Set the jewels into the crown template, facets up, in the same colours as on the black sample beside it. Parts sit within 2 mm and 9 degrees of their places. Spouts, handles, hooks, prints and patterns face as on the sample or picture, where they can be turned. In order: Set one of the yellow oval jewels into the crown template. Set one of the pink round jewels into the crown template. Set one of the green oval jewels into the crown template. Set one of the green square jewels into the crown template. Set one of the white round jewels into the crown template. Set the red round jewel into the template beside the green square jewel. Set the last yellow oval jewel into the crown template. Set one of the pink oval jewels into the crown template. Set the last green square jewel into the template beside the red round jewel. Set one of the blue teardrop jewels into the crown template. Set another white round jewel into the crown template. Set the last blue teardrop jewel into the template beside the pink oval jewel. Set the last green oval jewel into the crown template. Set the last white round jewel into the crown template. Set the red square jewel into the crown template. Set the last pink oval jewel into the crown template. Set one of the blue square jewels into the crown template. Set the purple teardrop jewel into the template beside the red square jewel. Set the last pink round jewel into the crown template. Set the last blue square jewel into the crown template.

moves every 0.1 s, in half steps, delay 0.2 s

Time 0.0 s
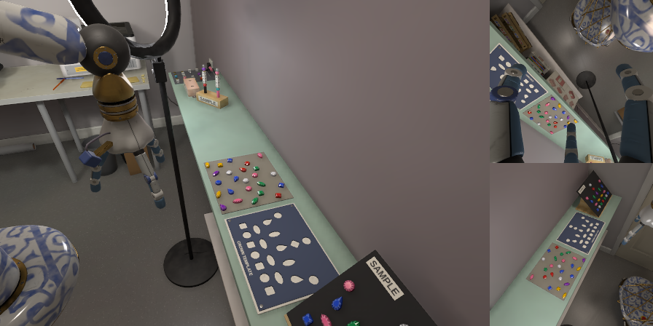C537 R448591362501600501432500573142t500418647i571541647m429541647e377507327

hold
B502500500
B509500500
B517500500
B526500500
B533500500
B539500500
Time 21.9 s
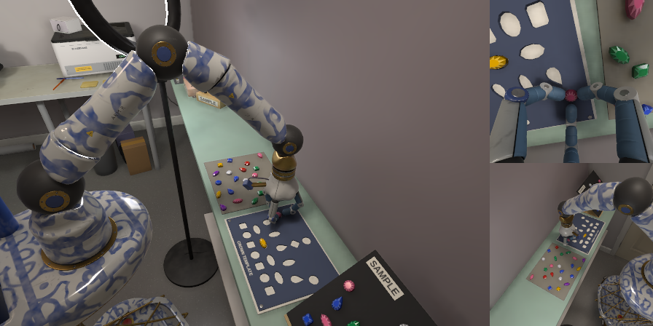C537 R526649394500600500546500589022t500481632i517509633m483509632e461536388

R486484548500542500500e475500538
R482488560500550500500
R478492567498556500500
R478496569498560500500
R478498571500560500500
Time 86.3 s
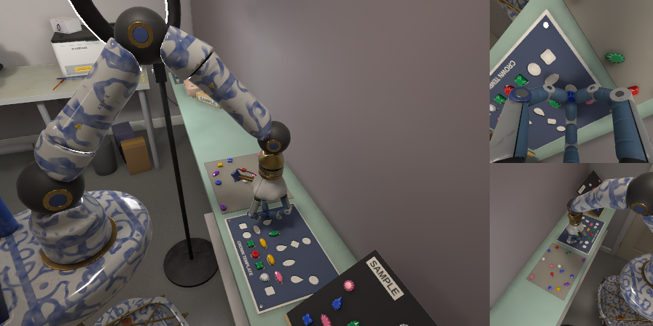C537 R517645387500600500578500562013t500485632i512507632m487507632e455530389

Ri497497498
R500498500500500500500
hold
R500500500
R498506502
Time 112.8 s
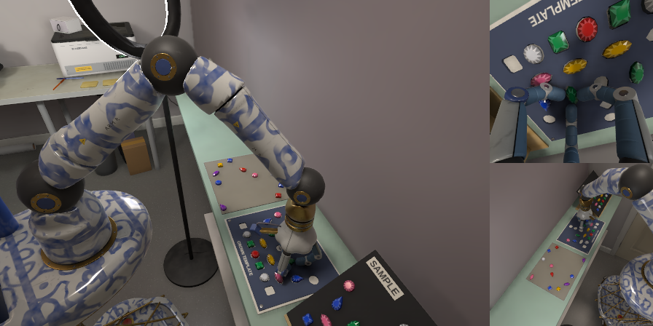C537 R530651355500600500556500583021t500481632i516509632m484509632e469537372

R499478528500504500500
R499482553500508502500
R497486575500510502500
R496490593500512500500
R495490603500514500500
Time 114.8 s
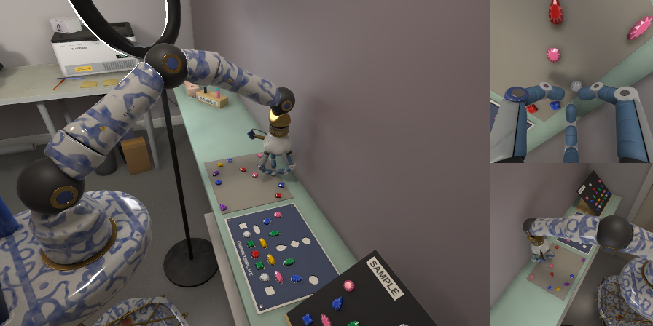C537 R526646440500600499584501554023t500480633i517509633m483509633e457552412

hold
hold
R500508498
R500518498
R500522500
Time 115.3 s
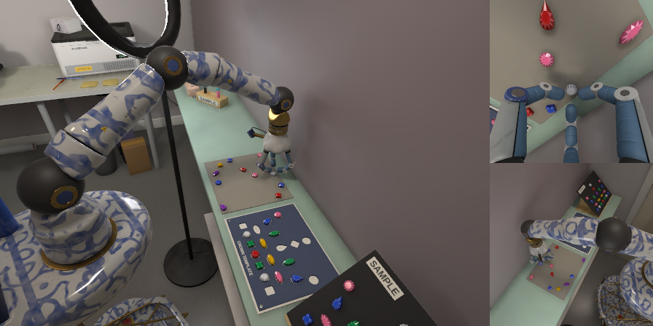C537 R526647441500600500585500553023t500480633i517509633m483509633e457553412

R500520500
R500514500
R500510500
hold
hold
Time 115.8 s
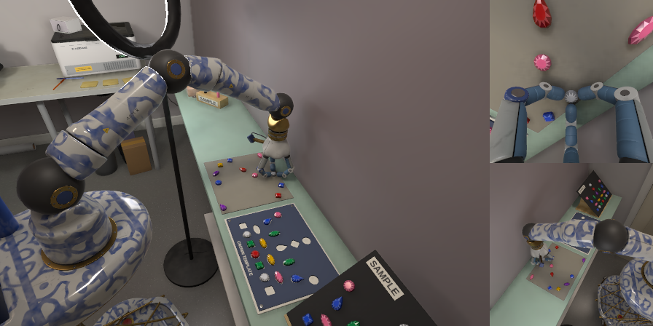C537 R526651441500600500585501553023t500480633i517509633m483509633e458555413

hold
Rt500505500i495498500m505498500
hold
Rt500505500i495498500m505497500
Rt500500499i499499499m501499499
Rt500502498i496498497m504498497
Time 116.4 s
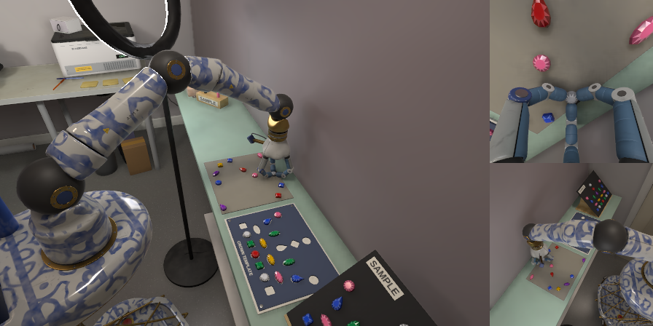C537 R526652441500600500585500553016t500484633i514508633m486508634e458555413

Rt500503497i495497496m505497496
hold
Ri497498498
R500496500
R500486500
R502476490
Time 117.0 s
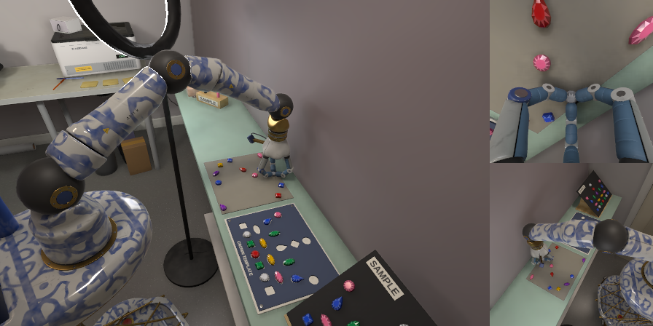C537 R526651441500600500585500553015t500484632i513508632m487507632e458555413

R505474472
R512476451
R518482430
R521486414
R523490404
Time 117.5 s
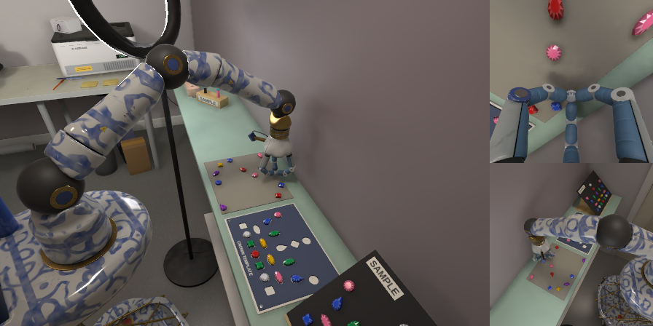C537 R528646434500600500585500553014t500484632i513508632m487507632e458549408

R524492399e517480462
R524494399500498500500e517484462
R524498399e521488461
R524498399e524492457
R526498399e524496455
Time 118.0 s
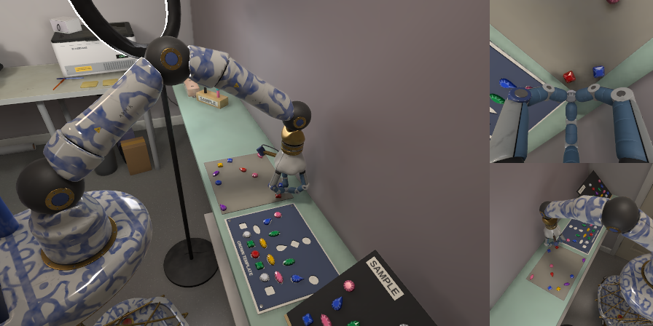C537 R534644408500600500584500554014t500484632i513508632m487507632e463544397

R524500399e526500456
R523502402500498500500e526502458
R521504412
R516504430
R510502451
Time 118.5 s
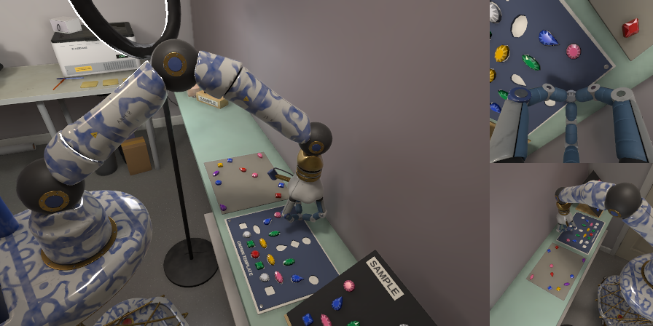C537 R540644381500600501584500555014t500484632i513508632m487507632e469544386

R507500471
hold
R500500498
Rt500502499i497497498
hold
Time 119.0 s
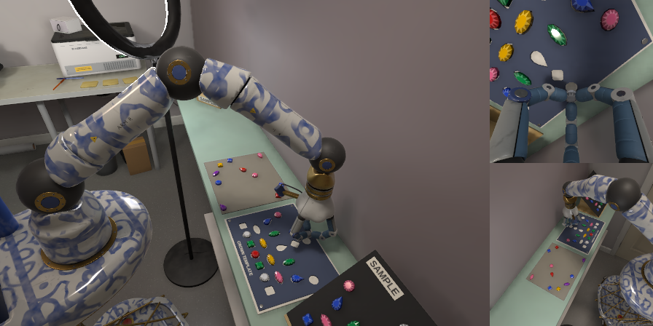C537 R543645372500600500584500555014t500484632i513508632m487507632e471544382

R500504500
R500514500
R500522500
R500522500
R500518500
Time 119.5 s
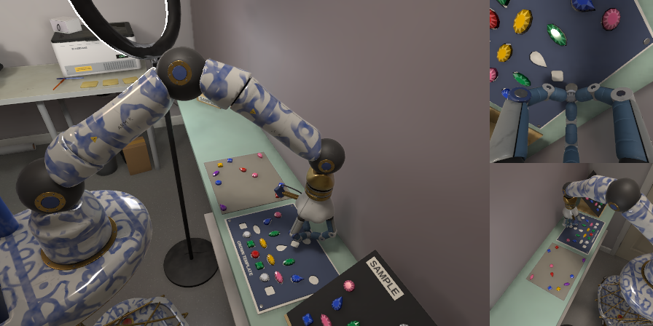C537 R543647372500600500584500555014t500484632i514507632m488507632e472545382

R500514500
R500510500
R500506500
hold
R500502500
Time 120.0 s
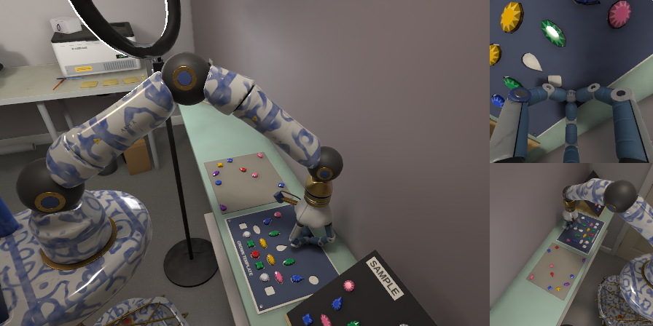C537 R543651372500600500584500555014t500484632i514507632m488507632e473547382

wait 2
Rm502498499
Rt500501500i499499500m501499500
Rt500499500i501500500m500501500
Rt500498500i501501500m499501500
Rt500497500i502502500m498501500
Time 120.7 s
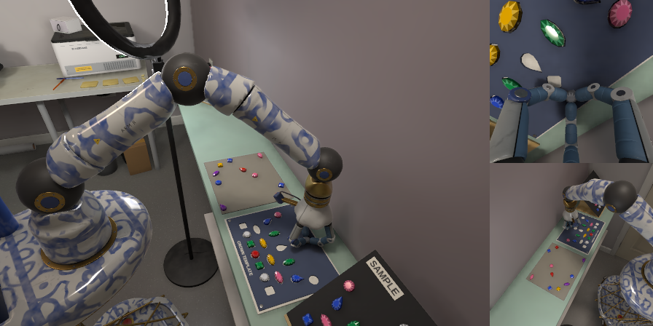C537 R543651372500600500584500555015t500484632i514507632m487507632e473547382

Rt500497500i503502500m497501500
Rm497501500
Rm498501500
R500498500
R500488500
R500478502m499501500
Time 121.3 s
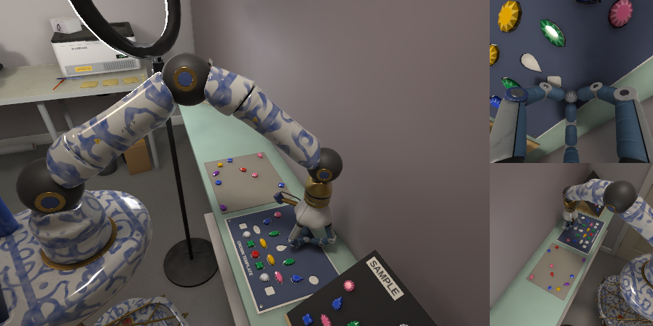C537 R543651372500600500584500555022t500480632i517509632m484508632e473547382

R493474515500498500500
R488478532500496500500i500501500
R481484553500494500500
R476488571500492500500
R471490584500490500500
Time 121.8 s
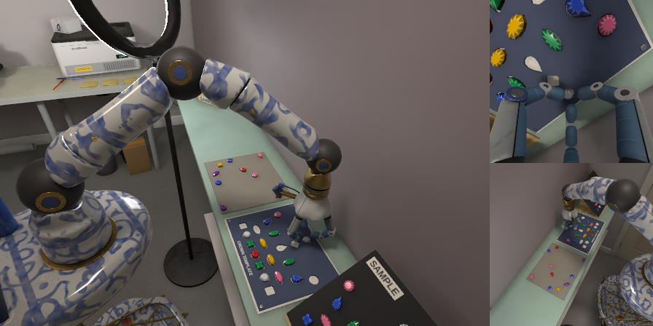C537 R540646378500600500582500557023t500480632i517509632m483509632e470543385

R468494590500490500500
R468496590500490500500
R468500590500490502500e472502544
R471504584500492502500
R475506573500492500500
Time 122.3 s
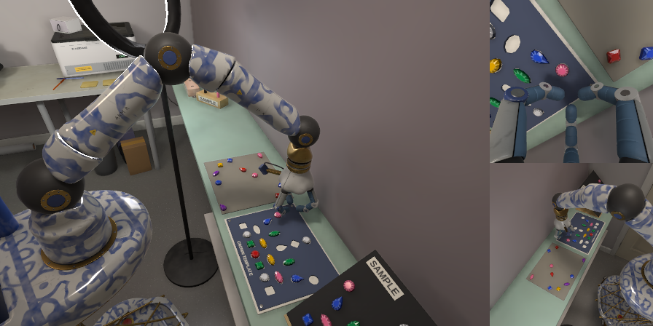C537 R532644402500600500577500564023t500480632i517510632m483509632e462541395

R481508552
R486508534502496500500
R493506519
hold
hold
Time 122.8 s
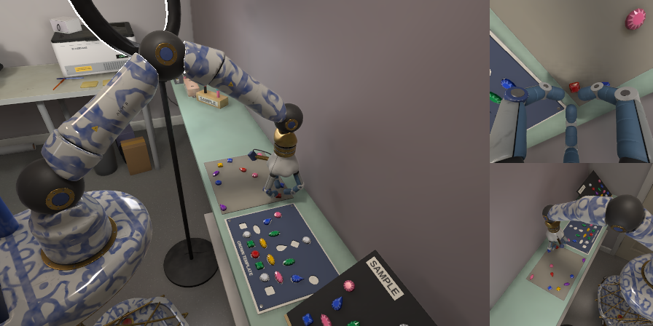C537 R528646414500600500574500568023t500480632i517510632m483509632e459542401

hold
R500508498
R500518500
R500522500
R500520500
R500514498
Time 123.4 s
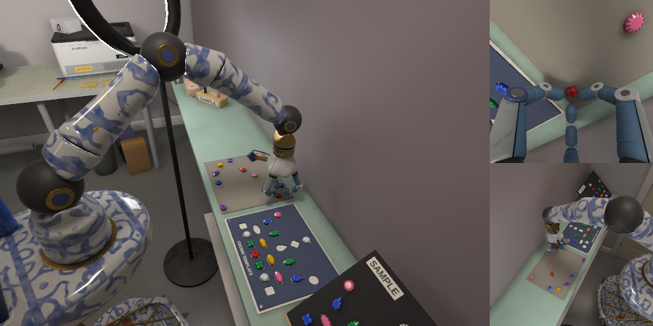C537 R527649415500600500574500568023t500480632i517510632m483509632e460544401

R500510500
R500504500
hold
hold
hold
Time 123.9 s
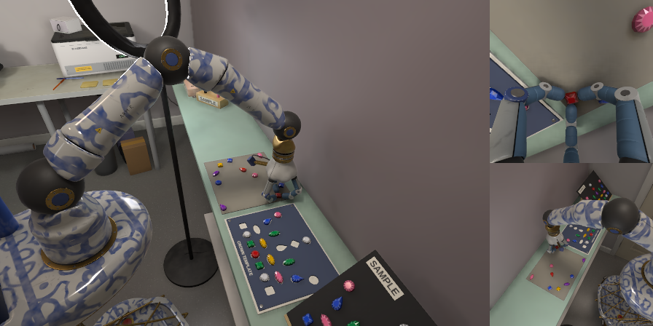C537 R528652415500600500574500568023t500480632i517510632m483509632e461545401

Rt500503500i498499500m502499500
Rt500505500i496498500m504498500
hold
Rt500504500i496498500m504498500
Rt500500499i499499499m501499499
Rt500501498i497498497m503498497
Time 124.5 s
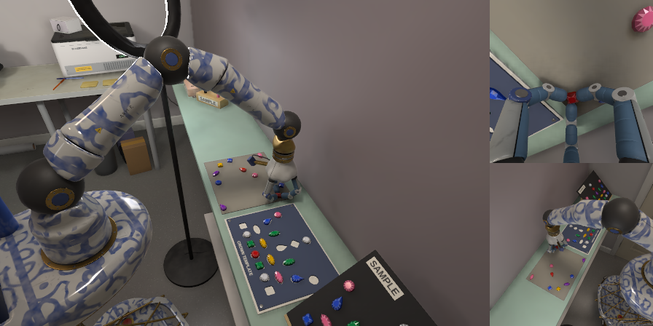C537 R528651414500600500574500568016t500484633i514508633m486508633e461545401

Rt500502498i496497497m504497497
Ri497498498m503498498
hold
R500490500
R501480496500502500500
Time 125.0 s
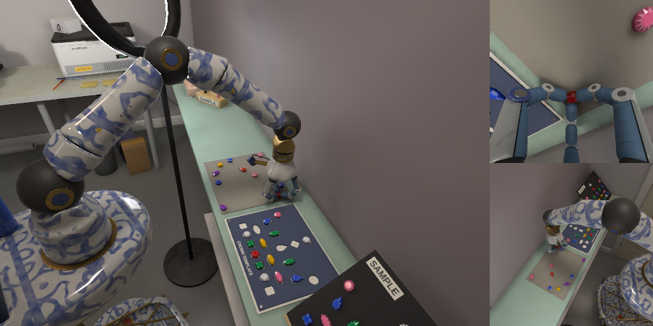C537 R528651414500600500574500568016t500484632i514508632m487508632e461545401

R503474482500506500500
R504474464500510500500
R508478442500514500500
R511482427500520500500
R513488413500524500500
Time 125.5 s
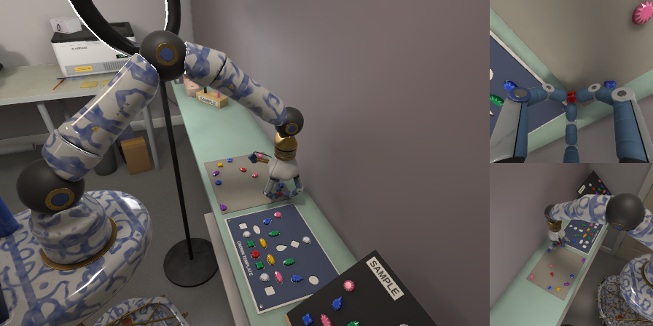C537 R529645405500600501579500561016t500484632i514508632m487508632e460541398

R514492405498524500500
R515496401498526502500
R514498405500526500500e519502471
R513500411500524500500
R509502422498520500500
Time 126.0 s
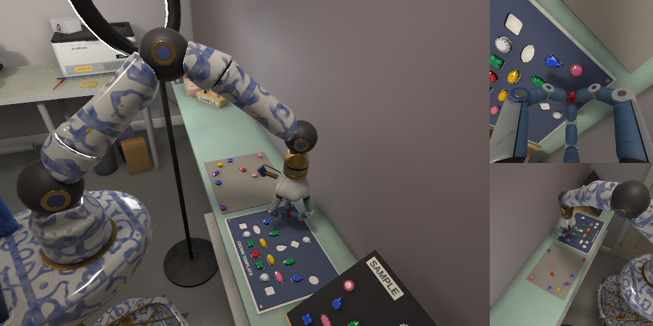C537 R533644383500600500590500543016t500484632i514508632m487508632e463539389

R508504443498514500500
R506504463500510500500
R503502482
hold
R500500500
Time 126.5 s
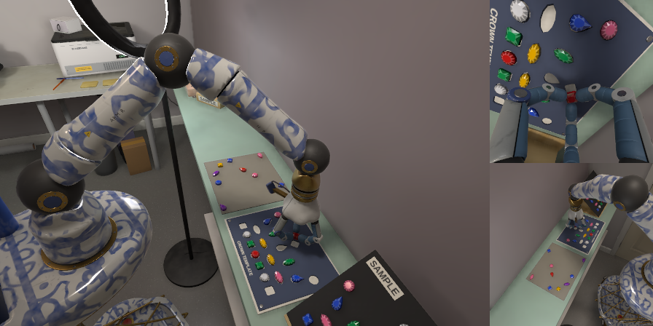C537 R534645369500600500595500532016t500484632i514508632m487508632e467539384

hold
R500502500
R500510502500502500500
R500518502500504500500
R500522500500504500500
R500522500
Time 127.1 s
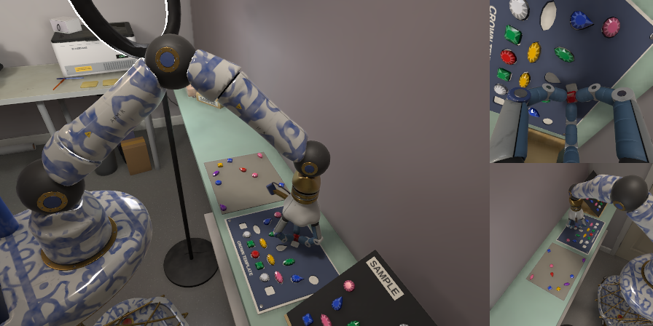C537 R535646369500600500595500531016t500484632i514508632m487508632e468541384

R500516500
R500510500
R500508498
R500506498i497497498m503497498
hold
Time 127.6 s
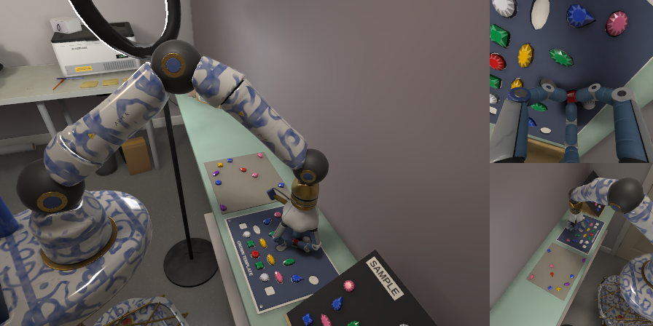C537 R535651369500600500596500529016t500484632i514508632m487508632e469543384

hold
Rt500501500i499498499m501499499
Rt500500499i499500500m501500500
Rt500499500i501501500m499501500
Rt500498500i502501500m498501500
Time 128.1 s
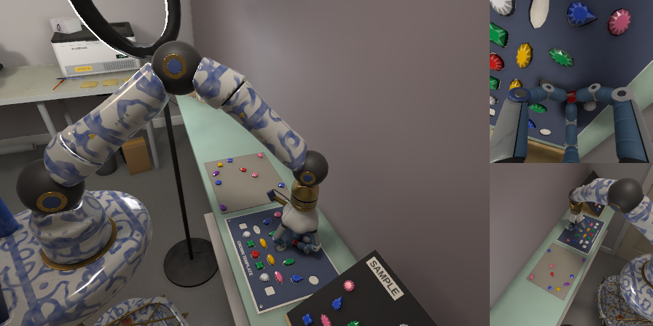C537 R535651369500600500596500529016t500484632i514508632m486508632e469543384

Rt500498500i502501500m498501500
Ri502501500
R500494500
R500482500
R498476510500496500500m499501500
R495478530500490500500t500499501i500501501
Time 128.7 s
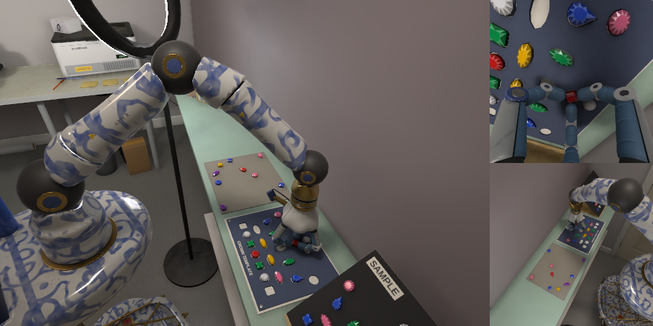C537 R535650369500600500596500529020t500481632i516509632m485509632e469542384

R489482553500480500500m499501501
R485486577500472500500
R482488592500466500500
R480492604500460500500
R479494608500458500500e475500540
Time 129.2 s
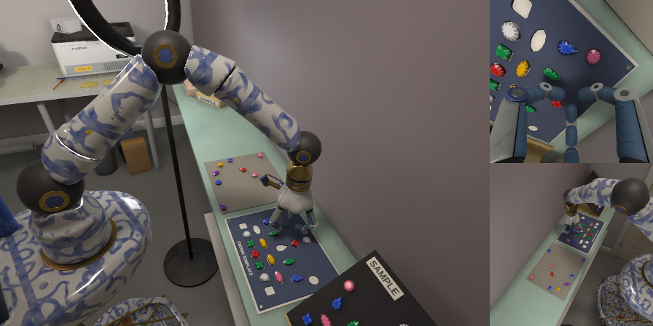C537 R531645387500600500586500551022t500481632i516510633m484510633e463538389

R479494610500458500500e477504541
R479496610500458502500e481508537
R479498610502458500500e484510534
R479500608502458500500
R479500608500458500500
